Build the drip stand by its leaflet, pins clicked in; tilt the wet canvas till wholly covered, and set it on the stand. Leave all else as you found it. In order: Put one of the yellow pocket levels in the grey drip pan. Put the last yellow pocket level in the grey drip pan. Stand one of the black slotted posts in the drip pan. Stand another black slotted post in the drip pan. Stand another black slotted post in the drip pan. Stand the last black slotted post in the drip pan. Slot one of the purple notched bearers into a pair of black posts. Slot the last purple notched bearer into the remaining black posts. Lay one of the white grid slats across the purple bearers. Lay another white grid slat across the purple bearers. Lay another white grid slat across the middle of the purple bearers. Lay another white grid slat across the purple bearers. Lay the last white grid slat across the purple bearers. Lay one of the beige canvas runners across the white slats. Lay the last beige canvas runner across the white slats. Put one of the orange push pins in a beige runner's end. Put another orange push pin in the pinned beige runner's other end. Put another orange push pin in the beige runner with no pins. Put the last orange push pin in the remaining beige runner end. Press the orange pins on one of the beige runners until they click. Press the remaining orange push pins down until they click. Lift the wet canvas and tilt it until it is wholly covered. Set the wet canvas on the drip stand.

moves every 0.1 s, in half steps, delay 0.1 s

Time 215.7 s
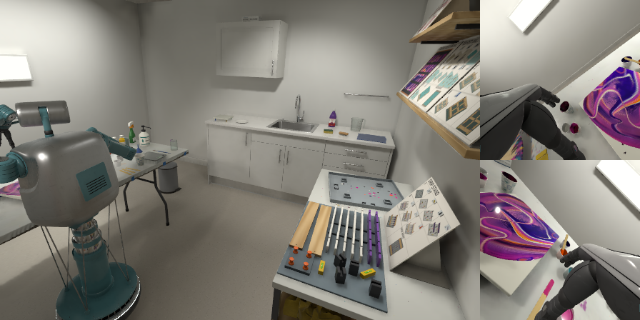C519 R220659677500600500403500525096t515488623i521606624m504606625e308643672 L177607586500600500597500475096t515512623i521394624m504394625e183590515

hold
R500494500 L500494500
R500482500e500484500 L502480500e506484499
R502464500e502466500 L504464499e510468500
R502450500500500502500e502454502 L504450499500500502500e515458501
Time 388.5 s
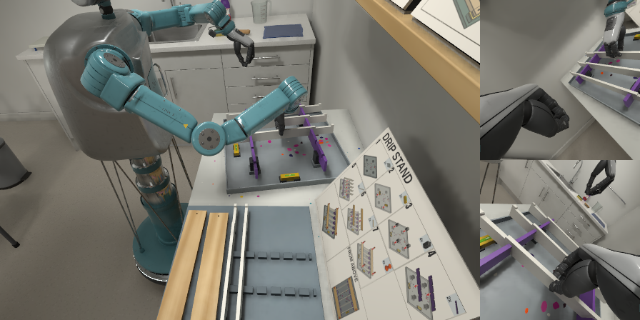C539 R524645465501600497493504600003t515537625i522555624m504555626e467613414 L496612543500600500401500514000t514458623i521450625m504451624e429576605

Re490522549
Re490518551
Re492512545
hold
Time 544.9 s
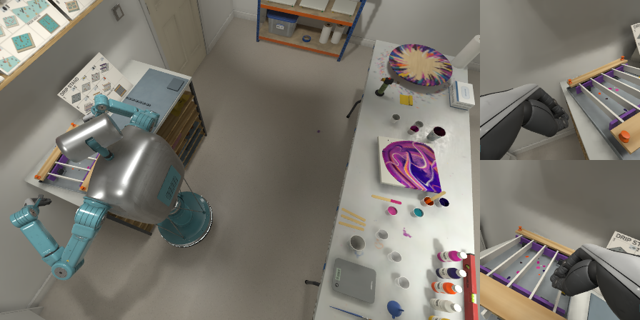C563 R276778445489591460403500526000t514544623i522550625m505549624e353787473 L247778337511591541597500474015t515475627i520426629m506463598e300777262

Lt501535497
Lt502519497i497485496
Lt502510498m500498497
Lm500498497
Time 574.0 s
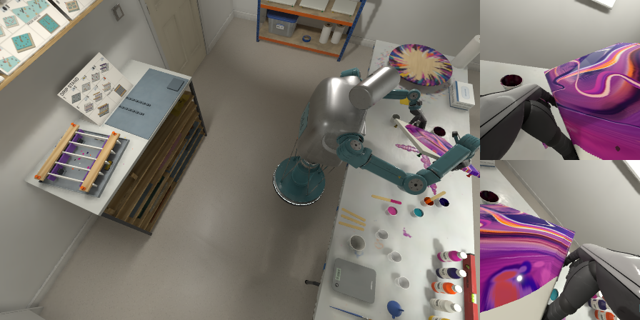C563 R757770375481598502594518473062t516492623i516596626m506543574e689749342 L770810455467561428405479525072t514518619i516406626m506457574e700796526

R485502515488488468500i504499500 L506504480485494464500
R485504515488488468500 L506504480487494464500
R487506515488488470500 L508504480487494462500
R487506515488488470500 L508504480485494462500
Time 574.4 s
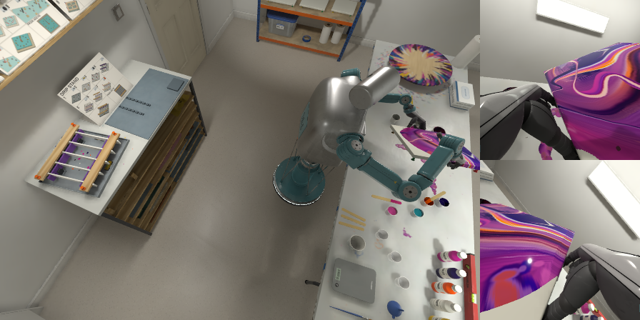C563 R755770375505600493597493478062t516492623i516595626m506543574e683754336 L773813453487560421402504520072t515518619i516406626m506457574e692802525

R487508515488488468500 L508502480485494464500
R485510515488488468500i503500500 L510502480487494464500
R487510515486488468500 L510500480487494464500
R487510515486488470500i503500501 L511498482487494464500
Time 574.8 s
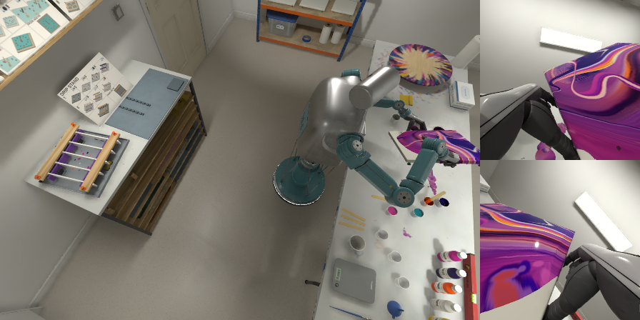C563 R753771376529595485594469486062t515492623i516595626m506543574e677759330 L777815451505554416405529512072t515518619i516406626m506457574e686807522

R488510514489488474500i503500501 L511498482488494468500
R490510514492490477500i503499501 L509496482490494471500
R492510512492492481500 L507494484494496477500
R494508511493494487500i503499500 L503492485495498483500
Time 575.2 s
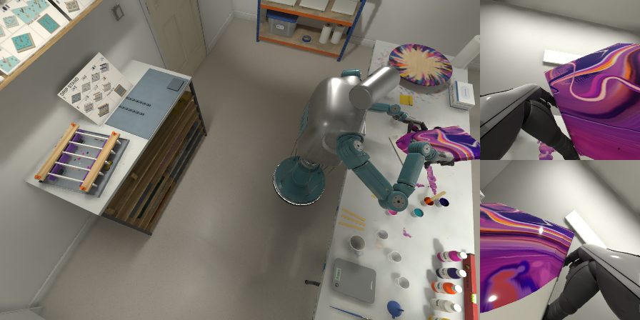C563 R752771376546587481587452493062t515492623i516596626m506543574e671763327 L780816450519546413411546505072t515519619i516406626m506457574e683810517

R496506511497494493500 L501492485495500487500
R498506511498496498500i503500500
hold
hold
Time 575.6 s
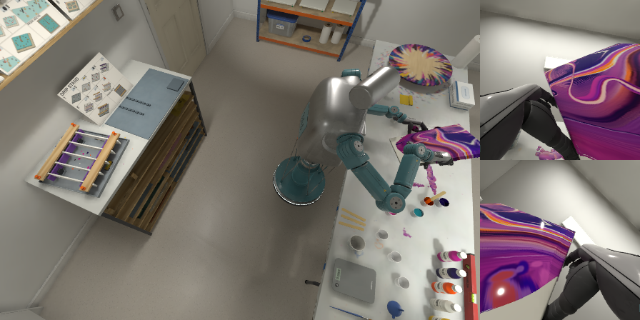C563 R752771377550584480585448495062t515492623i516595626m506543574e670764327 L781816449522543412413550502072t515519619i516407626m506457574e682810514

hold
hold
hold
hold
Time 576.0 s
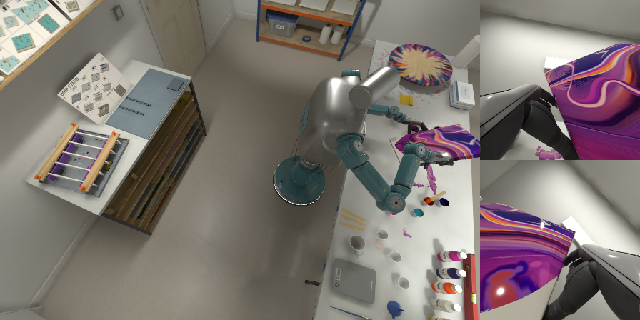C563 R752771377550584480585448495062t515492623i516595626m506543574e670764327 L781816449522543412413550502072t515519619i516407626m506457574e682810514

hold
Li504502501
hold
hold
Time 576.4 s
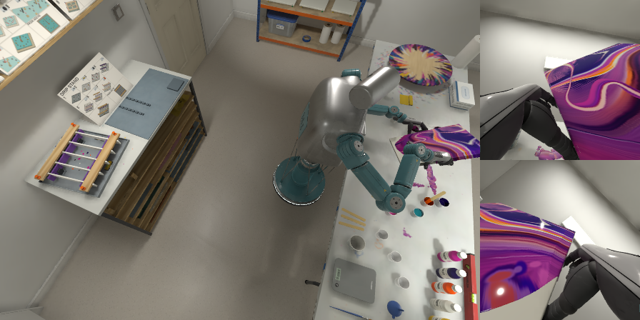C563 R752771377550584480585448495062t515492623i516595626m506543574e670764327 L781816449522543412413550502072t515519619i516406626m506457574e682810514

hold
hold
Li504502501
hold
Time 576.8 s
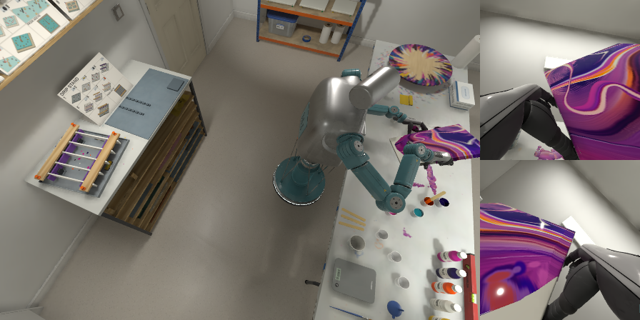C563 R752771377550584480586448495062t515492623i516595626m506543574e670764327 L781816449522543412413550502072t515519619i516406626m506457574e682810514

Li504502501
Li504502501
Ri503499500 Li504501500
hold
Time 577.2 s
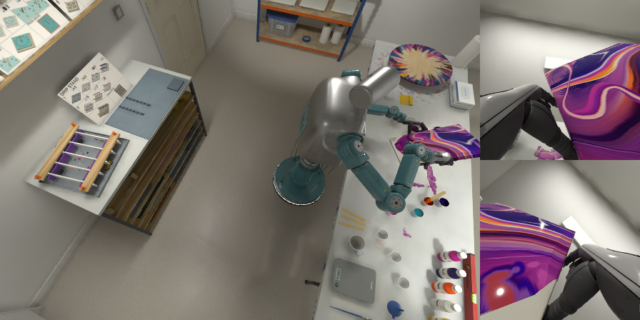C563 R752771377550584480586448495062t515492623i516595626m506543574e670764327 L781816449522543412413550502073t515519619i516405626m506457574e682810514

Li505500500
Ri503500501
hold
Ri503499501
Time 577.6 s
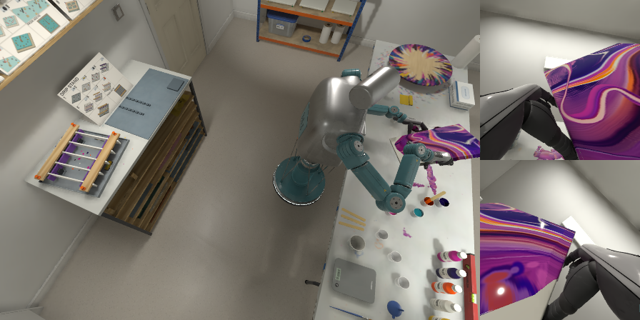C563 R752771377550584480585448495062t515492623i516595626m506543574e670764327 L781816449522543412413550503072t515518619i516405626m506457574e682810514

hold
hold
Li504501501
Ri503499500
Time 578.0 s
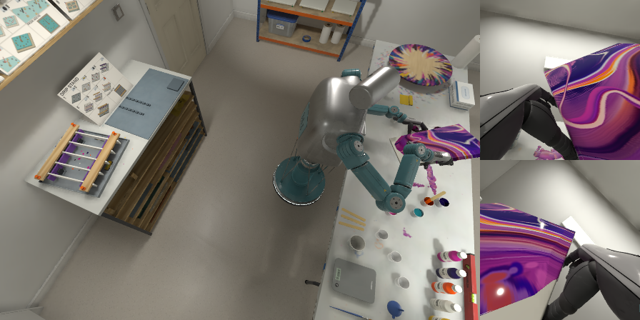C563 R752771377550584480585448495062t515492623i516595626m506543574e670764327 L781816449522543412413550503072t515518619i516405626m506457574e682810514

hold
Ri503500500
hold
Li505501501
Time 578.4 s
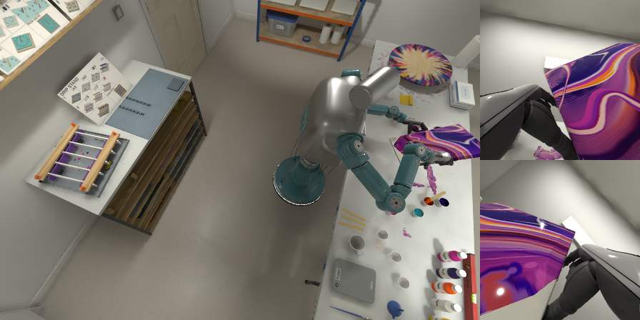C563 R752771377550584480585448495062t515492623i516595626m506543574e670764327 L781816449522543412413550503073t515518619i516404626m506457574e682810514

Li505500500
hold
Ri503499501 Li505502501
Li504502501
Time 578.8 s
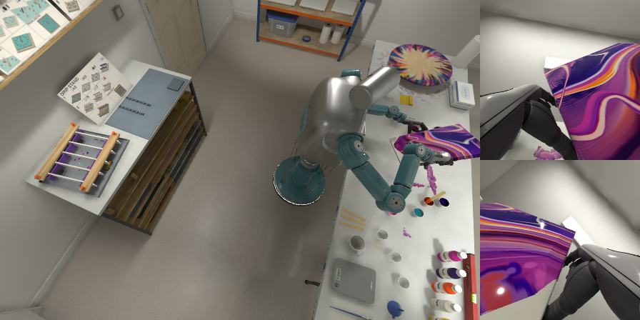C563 R752771377550584480585448495062t515492623i516595626m506543574e670764327 L781816449522543412413550503073t515518619i516404626m506457574e682810514

hold
Li505501501
hold
Ri503499500 Li505500501
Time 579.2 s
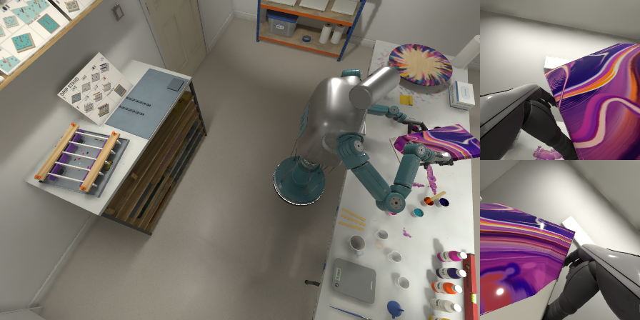C563 R752771377550584480585448495062t515492623i515595626m506543574e670764327 L781816449522543412413550502073t515518619i516403626m506457574e682810514

Ri503500500 Li505499500
Li505498499
Li505498499
Li505496499
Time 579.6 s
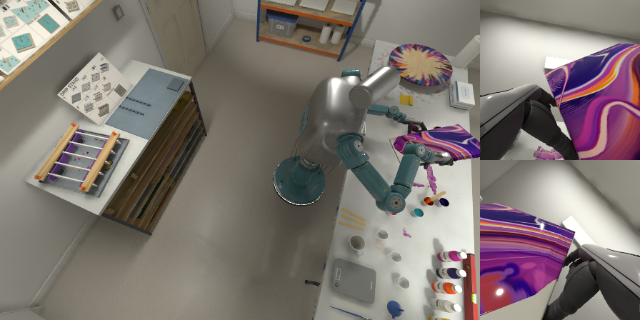C563 R752771377550584480586449495062t515492623i515595626m506543574e670764327 L781816449522543412413550502074t515519619i515402626m506457574e682810514

Li505494498
Li505493498
Li505492498
Li505492497
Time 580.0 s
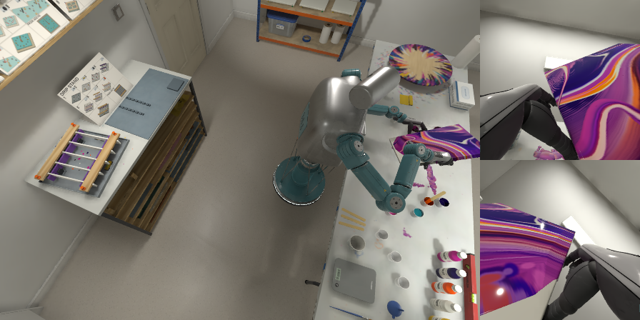C563 R752771377550584480586448495062t515492623i515595626m506543574e670764327 L781816449522543412413550502074t515517619i515400625m506457574e682810514

Li505492497
Ri504500500 Li505492497
Li505492497
hold
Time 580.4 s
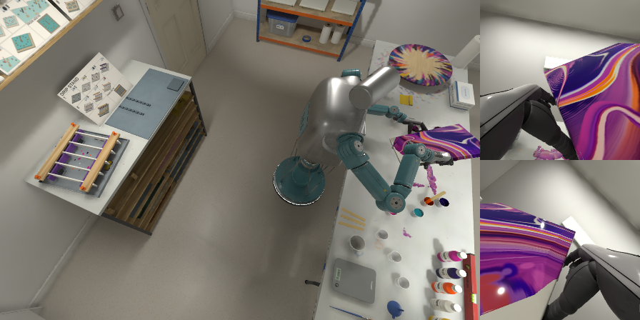C563 R752771377550584480585448495062t515492623i516595626m506543574e670764327 L781816449522543412413550503074t515516620i515397625m506457574e682810514

Li505492497
Ri503499501 Li505491497
hold
hold
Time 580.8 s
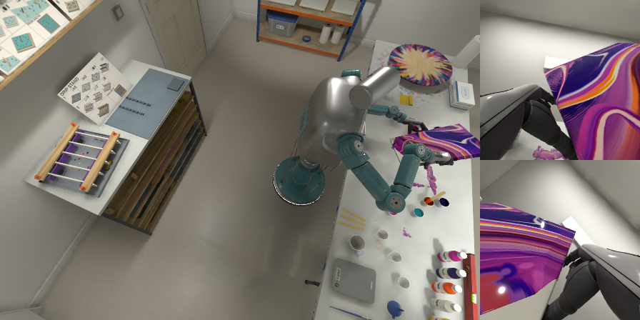C563 R752771377550584480585448495062t515493623i516596626m506543574e670764327 L781816449522543412413550503075t514515620i515394623m506457574e682810514

Ri503498501
hold
hold
hold
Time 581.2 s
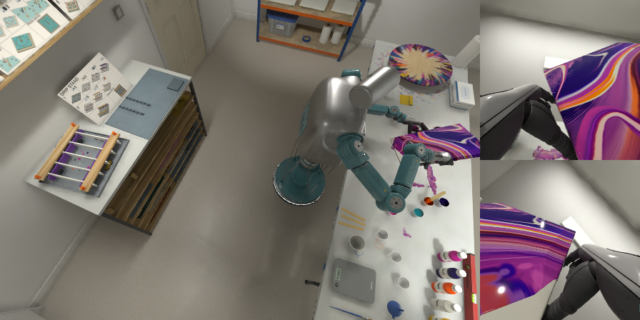C563 R752771377550584480585448495062t515492623i516596626m506543574e670764327 L781816449522543412413550503075t514515620i515393623m506457574e682810514

Li505496498
Ri503499500
Li505497499
hold
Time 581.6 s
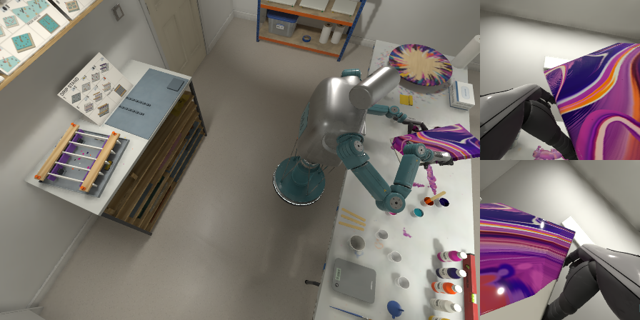C563 R752771377550584480585448495062t515492623i516595626m506543574e670764327 L781816449522543412413550503076t514516620i515394623m506457574e682810514

Li505496499
hold
Li505496499
hold
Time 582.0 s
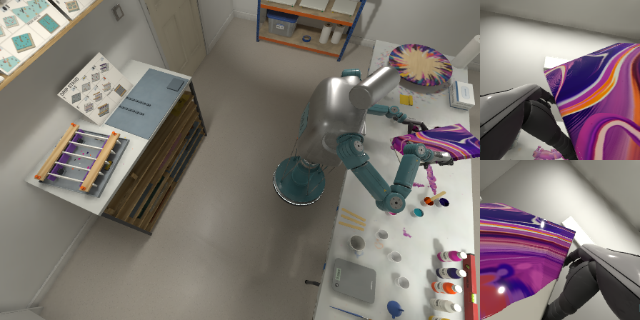C563 R752771377550584480585448495062t515493623i516595626m506543574e670764327 L781816449522543412413550503075t514516620i515394623m506457574e682810514

hold
Ri503499501 Li505497499
hold
Ri503498501
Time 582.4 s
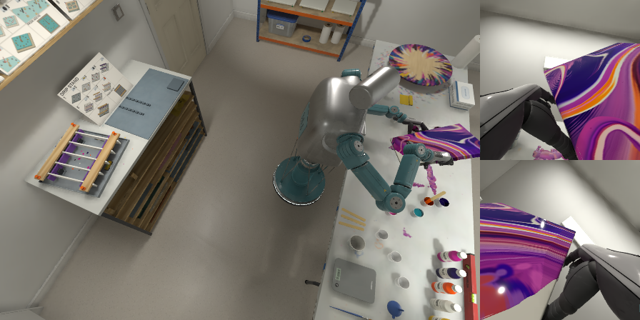C563 R752771377550584480585448495062t515492623i516596626m506543574e670764327 L781816449522543412413550503074t514515620i515395624m506457574e682810514

hold
Li505496499
Ri503499500
hold
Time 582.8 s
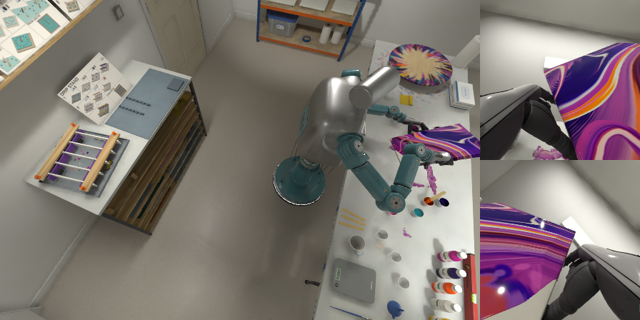C563 R752771377550584480585448495062t515492623i516595626m506543574e670764327 L781816449522543412413550503074t514515620i515395624m506457574e682810514

Li505497499
hold
Ri503499501
Li504498499
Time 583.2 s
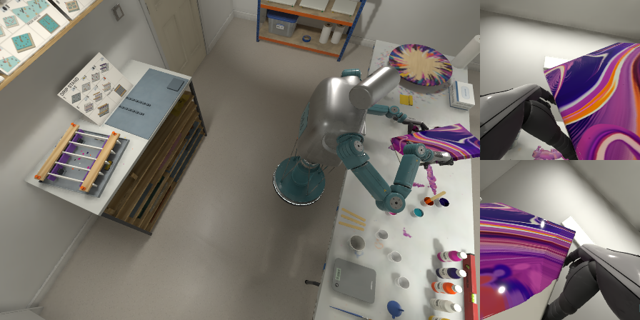C563 R752771377550584480585448495062t515493623i516595626m506543574e670764327 L781816449522543412413550503073t514515620i516397624m506457574e682810514

Li504499500
Li504500500
Li504501501
Li504502501
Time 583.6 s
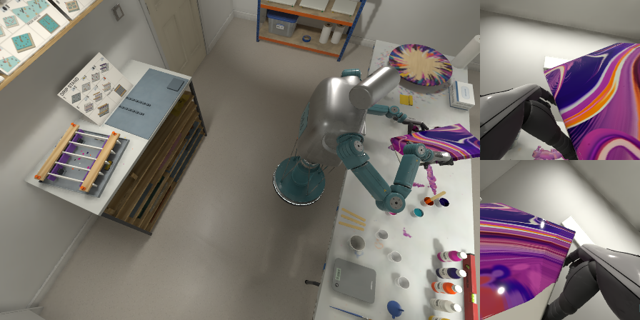C563 R752771377550584480585448495062t515492623i516596626m506543574e670764327 L781816449522543412413550503073t514516620i515399624m506457574e682810514

Li504502502
Ri503499500 Li504503501
Li504504501
Ri503500500
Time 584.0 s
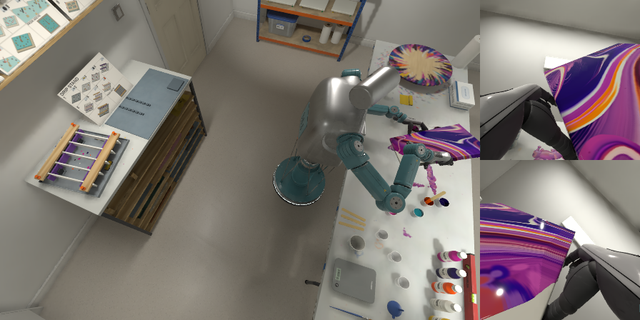C563 R752771377550584480585448495062t515492623i516595626m506543574e670764327 L781816449522543412413550503073t514518619i515402625m506457574e682810514

hold
Li504502501
Li504503501
hold
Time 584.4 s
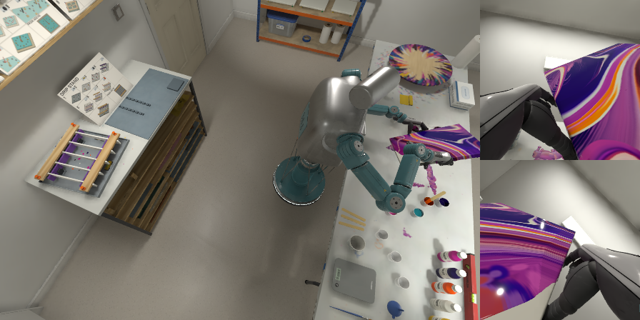C563 R752771377550584480585448495062t515492623i516595626m506543574e670764327 L781816449522543412413550503073t514518619i515403625m506457574e682810514

Li505504502
hold
Ri503499501
L496490489
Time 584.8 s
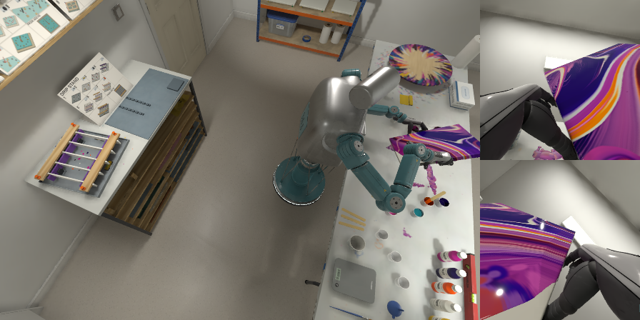C563 R752771377550584480586449495062t515492623i516595626m506543574e670764327 L781816449522543412413550502073t514519619i515404626m506457574e682810514

Li505504501
hold
Ri503499500 Li505503501
Ri503500500 Li505503501
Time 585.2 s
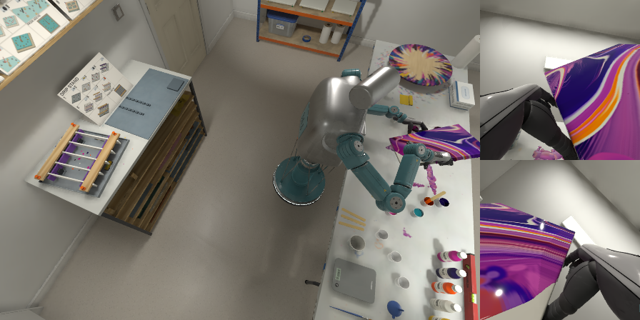C563 R752771377550584480586448495062t515492623i516595626m506543574e670764327 L781816449522543412413550502073t515519619i515405626m506457574e682810514

hold
Ri503501500 Li505502501
hold
Li505501501
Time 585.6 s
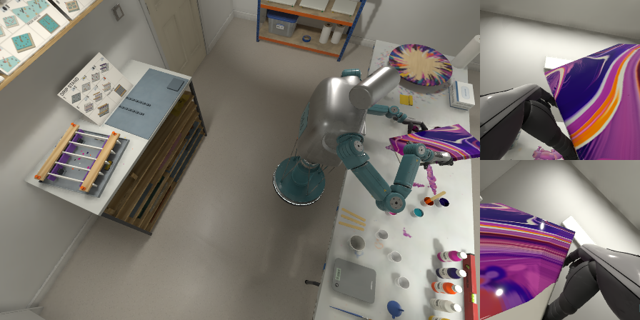C563 R752771377550584480586449495062t515492623i516595626m506543574e670764327 L781816449522543412413550502073t515519619i515404626m506457574e682810514

Li505501501
Li506500500
Li506499500
Li506498500
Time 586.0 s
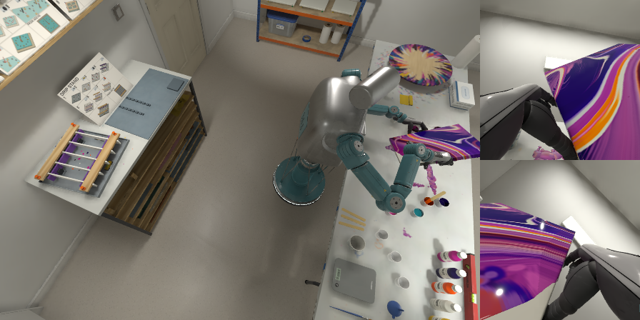C563 R752771377550584480586449495062t515492623i516595626m506543574e670764327 L781816449522543412413550502073t515518619i516403626m506457574e682810514

Li505500501
Li505501500
Li505500500
Ri503500500 Li505500500
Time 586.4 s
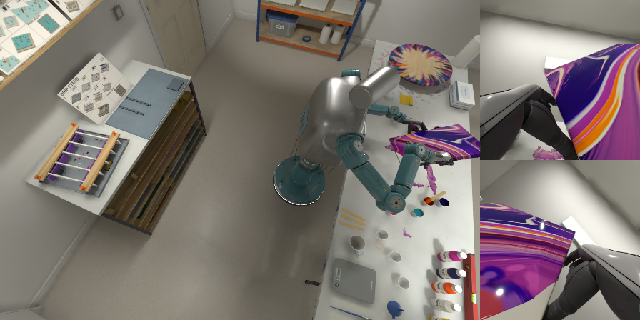C563 R752771377550584480586449495062t515492623i516595626m506543574e670764327 L781816449522543412413550502073t515518619i516402626m506457574e682810514

Li505496499
Ri503500501 Li505495498
Ri503500501 Li505493498
Li505493498
